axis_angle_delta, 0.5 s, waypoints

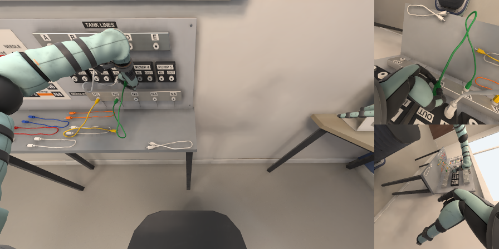R 343 -444 1154, 45 -12 -89, 26 97 0, 60, tips 13 -11 103, 13 89 104, 5 36 63. L 630 277 1072, 45 68 -58, 0 64 77, 3, tips 16 -28 90, 15 -50 91, 6 -38 52. Base. Head 0 43. Camera 133 -1 1380, 65 0 -76, 0 -100 0

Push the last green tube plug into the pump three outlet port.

right position: 0.0 0.1 0.0; rotation: -0.31 -0.92 -0.25 0.2; gripper: 6.1; thumb: 0.0 0.0 0.0; index: 0.1 0.0 0.0; middle: 0.0 -0.1 0.0
left position: 0.7 -0.3 0.2; gripper: 0.0; thumb: 0.0 -0.6 -0.3; index: 0.1 0.5 -0.2; middle: 0.0 0.1 0.1
base: 0.0 0.0 0.0
